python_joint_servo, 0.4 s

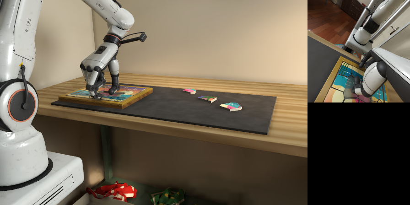R joints 2 19 100 -36 122 146, 456 -14 30, 0 0 -100, -98 19 0, 24, tips 24 36 154, 24 97 157, 9 64 89, -15 60 80, -31 60 72. Torso joints 358. Camera -385 -569 309, 88 38 -29, 39 -92 -3
arm.servo_j([0.038, 0.327, 1.737, -0.636, 2.129, 2.545])
arm.gripper.move(0.024)
arm.move_thumb(0.024, 0.036, 0.154)
arm.move_index(0.024, 0.097, 0.157)
arm.move_middle(0.009, 0.064, 0.089)
arm.move_ring(-0.015, 0.060, 0.080)
arm.move_little(-0.031, 0.060, 0.072)
torso.move(0.358)

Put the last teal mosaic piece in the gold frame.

arm.servo_j([0.091, 0.340, 1.690, -0.762, 2.195, 2.379])
arm.gripper.move(0.031)
arm.move_thumb(0.022, 0.029, 0.159)
arm.move_index(0.023, 0.104, 0.161)
arm.move_middle(0.009, 0.062, 0.102)
arm.move_ring(-0.013, 0.057, 0.088)
arm.move_little(-0.031, 0.056, 0.080)
